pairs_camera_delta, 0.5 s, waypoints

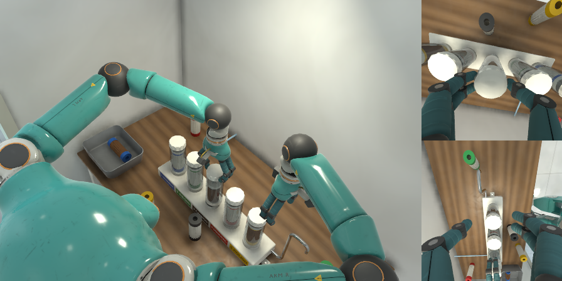R 182 178 957, -4 67 74, -74 48 -47, 69, tips 0 -44 145, 12 43 146, -12 43 146. L 14 95 1140, -2 68 73, -76 -49 43, 47, tips 0 32 145, 12 -32 146, -12 -32 146. Base. Camera 1128, 4 -68 -73

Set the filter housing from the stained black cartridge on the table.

R: position x=-5 y=-2 z=+5 grip=+1 thumb thumb_x=+0 thumb_y=+0 thumb_z=+0 index index_x=+0 index_y=+0 index_z=+0 middle middle_x=+0 middle_y=+1 middle_z=+0 | L: position x=-9 y=-86 z=-99 rotation rx=-0.3 ry=+4.8 rz=+5.1 grip=-15 thumb thumb_x=+0 thumb_y=-37 thumb_z=-16 index index_x=+0 index_y=+32 index_z=-11 middle middle_x=+0 middle_y=+33 middle_z=-11 | base forward=+0 left=+0 turn_left=+0.0
